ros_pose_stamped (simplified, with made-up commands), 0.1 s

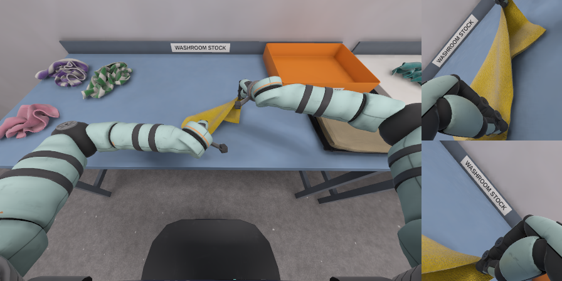R 646 -123 872, 30 5 -95, 94 17 31, 0, tips 10 38 103, 17 34 102, 2 46 106. L 478 26 823, 11 0 -99, -99 2 -11, 0, tips 10 -37 105, 17 -33 102, 3 -45 107. Base. Head 0 46. Camera 184 -1 1274, 52 0 -85, 0 -100 0
right_pose: {position: {x: 0.6460, y: -0.1225, z: 0.8715}, orientation: {x: 0.633, y: 0.758, z: 0.120, w: 0.101}}
right_gripper: {position: 0.0000}
right_thumb: {thumb_x: 0.0103, thumb_y: 0.0378, thumb_z: 0.1030}
right_index: {index_x: 0.0170, index_y: 0.0335, index_z: 0.1022}
right_middle: {middle_x: 0.0020, middle_y: 0.0464, middle_z: 0.1062}
left_pose: {position: {x: 0.4784, y: 0.0255, z: 0.8226}, orientation: {x: -0.698, y: 0.713, z: -0.041, w: 0.040}}
left_gripper: {position: 0.0000}
left_thumb: {thumb_x: 0.0096, thumb_y: -0.0374, thumb_z: 0.1045}
left_index: {index_x: 0.0169, index_y: -0.0325, index_z: 0.1017}
left_middle: {middle_x: 0.0034, middle_y: -0.0446, middle_z: 0.1067}
base: {forward: 0.0000, left: 0.0000, turn_left: 0.000}
head: {pan: 0.001, tilt: 0.799}

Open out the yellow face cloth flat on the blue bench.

right_pose: {position: {x: 0.6444, y: -0.1219, z: 0.8776}, orientation: {x: 0.632, y: 0.759, z: 0.119, w: 0.101}}
right_thumb: {thumb_x: 0.0182, thumb_y: 0.0708, thumb_z: 0.0811}
right_index: {index_x: 0.0140, index_y: 0.0157, index_z: 0.0897}
right_middle: {middle_x: 0.0043, middle_y: 0.0299, middle_z: 0.0976}
left_pose: {position: {x: 0.4839, y: 0.0313, z: 0.8359}, orientation: {x: -0.689, y: 0.722, z: -0.047, w: 0.045}}
left_thumb: {thumb_x: 0.0187, thumb_y: -0.0761, thumb_z: 0.0799}
left_index: {index_x: 0.0136, index_y: -0.0144, index_z: 0.0888}
left_middle: {middle_x: 0.0042, middle_y: -0.0272, middle_z: 0.0970}
